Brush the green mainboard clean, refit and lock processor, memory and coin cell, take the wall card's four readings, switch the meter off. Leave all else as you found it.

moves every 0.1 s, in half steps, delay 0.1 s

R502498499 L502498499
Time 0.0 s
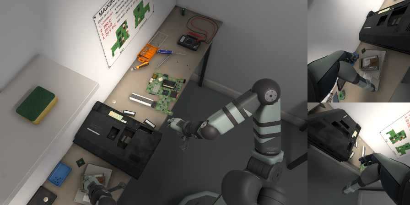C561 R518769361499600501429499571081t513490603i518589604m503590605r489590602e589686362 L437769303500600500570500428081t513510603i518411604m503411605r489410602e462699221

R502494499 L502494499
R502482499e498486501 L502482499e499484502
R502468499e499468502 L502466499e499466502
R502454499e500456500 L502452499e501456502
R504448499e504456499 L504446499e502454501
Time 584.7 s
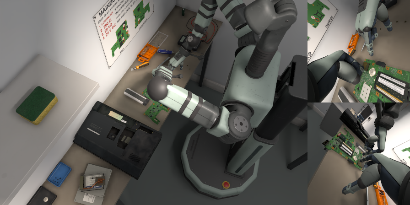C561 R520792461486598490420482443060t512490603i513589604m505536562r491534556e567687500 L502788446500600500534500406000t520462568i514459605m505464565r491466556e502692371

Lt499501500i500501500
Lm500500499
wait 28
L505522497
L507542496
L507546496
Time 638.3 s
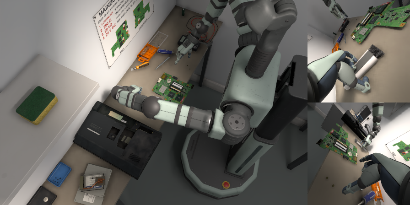C561 R532787478486598490420482443060t512490603i513589604m505536562r491534556e582681505 L469802428501600500443500418033t513492593i513430593m505463562r491466555e496717366

Lt500497499i500503500
Li500501500
Lt500497499i501504499m500500499r500500499
Lt500496499i501504498m500500497r500500498
hold
Lt500496499i500504499m500500497r500500498
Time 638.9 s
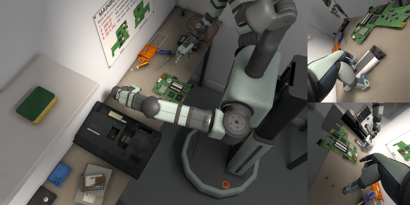C561 R532787478486598490420482443060t512490603i513589604m505536562r491534556e582681505 L469802428501600500443500418024t513486590i514436591m505463561r491466554e496717366

Lt500495499i500505499m500500497r500500498
Lt501494499i501506499r500500498
Li501507498m500500497r500500498
Lt501493499i501508498r500500498
hold
Lt500492498m500500498r500499498
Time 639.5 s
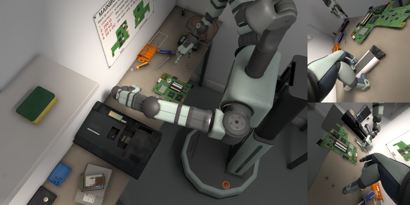C561 R532787478486598490420482443060t512490603i513589604m505536562r491534556e582681505 L469802428501600500443500418023t514486591i514436591m505463556r491466551e496717366

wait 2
Lm500499498r500499498
L505498497
L512498493500494500500
L517498487500486500500
L520498482500482500500
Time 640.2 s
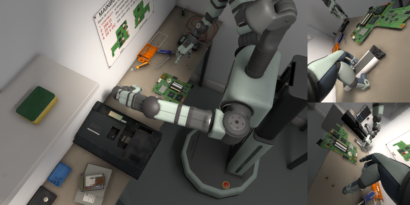C561 R532787478486598490420482443060t512490603i513589604m505536562r491534556e582681505 L470802428501600500445500417024t513485591i513436591m505462553r491464547e495715365

L522498482500482500500
L523498484500482500500e494482471
L521496486501484502500e494486471
L514496490e497492482
L505498497500498500500e501498498
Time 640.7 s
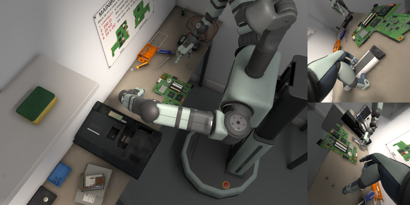C561 R532787478486598490420482443060t512490603i513589604m505536562r491534556e582681505 L475802424500600500459500409024t513485591i513436591m505462553r491464547e494709357

hold
hold
hold
Lt501494499i501506499
Lt500498500i500502500
Lt500501500i500499500
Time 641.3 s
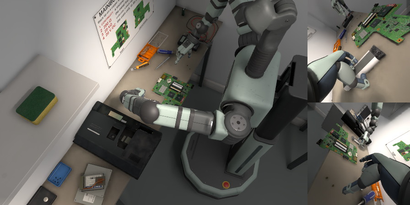C561 R532787478486598490420482443060t512490603i513589604m505536562r491534556e582681505 L475802423500600500460500408024t513485591i513436592m505462553r491464547e494708357

L501498498
Lt499501500i500498500
Lt500502500
Lt499504500i499496500m500501502r500501502
Lt499507503i499493502m500501506r500501504
Lt500507505i500492505m500502506r500502505
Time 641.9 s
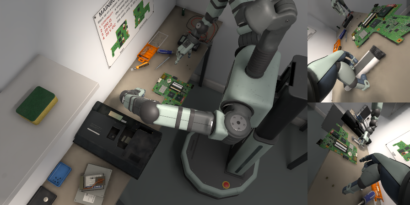C561 R532787478486598490420482443060t512490603i513589604m505536562r491534556e582681505 L475802423500600500460500408028t513488591i513434592m505463553r491465547e494708357

Li500494505m500501506r500501505
Lt500503503m500500504r500501504
Lm500499503r500500503
Lm500499502
hold
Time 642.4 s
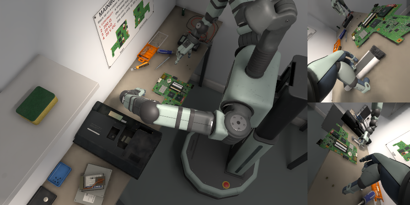C561 R532787478486598490420482443060t512490603i513589604m505536562r491534556e582681505 L475802423500600500460500408039t512496596i513425597m505464561r491466555e494708357

hold
hold
L501476498
L502454499
L502440499
L501440498
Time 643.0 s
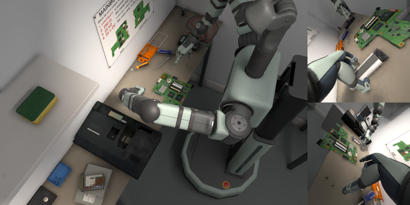C561 R532787478486598490420482443060t512490603i513589604m505536562r491534556e582681505 L475796423500600500460500408039t512496596i513425597m505463562r491466555e494705356

L499442498
L501450498
L503468497
hold
hold
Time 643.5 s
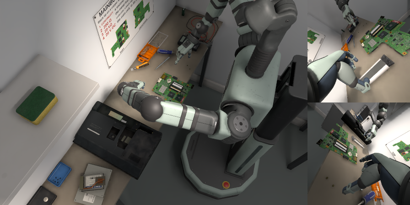C561 R532787478486598490420482443060t512490603i513589604m505536562r491534556e582681505 L476784423500600500460500408039t512496596i513425597m505463562r491466555e496695353

L499500498
hold
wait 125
Ri501500500m500501508r500499503
Ri503500500m499509526r500498518
Ri504501500m498534540r498517540
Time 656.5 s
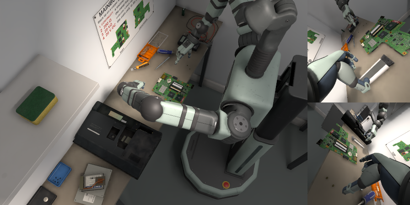C561 R532787478486598490420482443060t512490603i513589604m505536564r492534556e582681505 L475784423500600500460500408039t512496596i513425597m505463562r491466555e496695353

Rm499545534r498547543
Rm499543517r498556527
Rm500526502r500537508
Rm500512499r500517498
Rr500507498
